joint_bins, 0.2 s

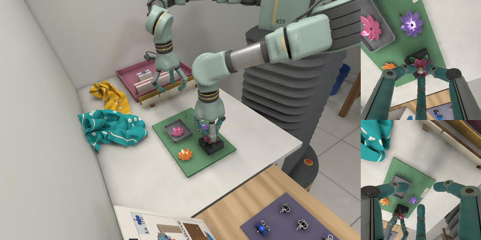R joints 100 42 -105 97 -113 97 37, 520 -234 149, 0 0 -100, -98 22 0, 57, tips 0 -36 138, 32 18 138, -31 19 138. L joints 96 4 -116 71 -99 81 -150, 560 -1 75, 0 0 -100, -99 15 0, 22, tips 0 19 147, 16 -11 147, -17 -8 146. Torso joints 359. Base. Camera 902 329 562, -43 -62 -65, -74 66 -14

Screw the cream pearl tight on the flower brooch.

128 128 128 128 128 128 128 102 128 128 128 128 128 128 128 128 128 133 128 129 129 130 132 126 42 128 128 128 128 129 128 128 128 128 128 128 128 128
